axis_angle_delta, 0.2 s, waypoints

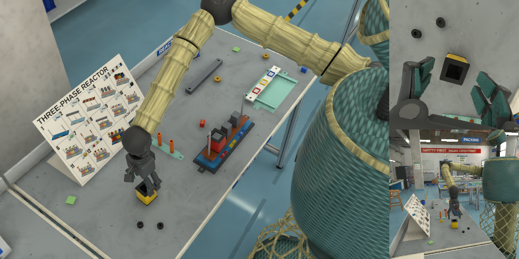R 635 175 101, 0 0 -100, 97 -24 0, 80. Base. Camera 153 737 1253, 29 -57 -77, -89 -46 0

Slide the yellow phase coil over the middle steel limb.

position: 0.1 -0.1 -1.1; rotation: 0.53 -0.85 0.08 0.1
base: 0.0 0.0 0.0
